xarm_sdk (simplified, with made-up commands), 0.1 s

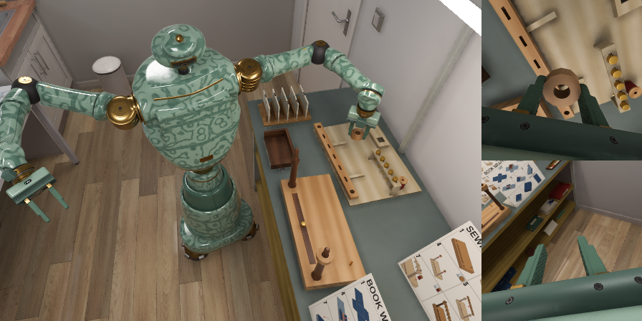R 363 -494 393, 77 36 -53, 42 -91 0, 46. L 344 597 192, 0 1 -100, 77 64 1, 48. Base. Camera 995 -154 1173, -58 21 -79, 39 92 -4
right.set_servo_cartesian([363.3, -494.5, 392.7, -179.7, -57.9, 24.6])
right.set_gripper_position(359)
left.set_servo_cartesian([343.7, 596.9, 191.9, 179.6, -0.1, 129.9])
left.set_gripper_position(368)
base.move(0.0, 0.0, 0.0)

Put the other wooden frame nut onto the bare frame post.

right.set_servo_cartesian([363.3, -494.6, 392.7, -179.7, -57.9, 24.6])
left.set_servo_cartesian([344.1, 546.9, 209.5, 180.1, 0.5, 130.9])
left.set_gripper_position(293)
base.move(0.2, -0.1, 0.0)
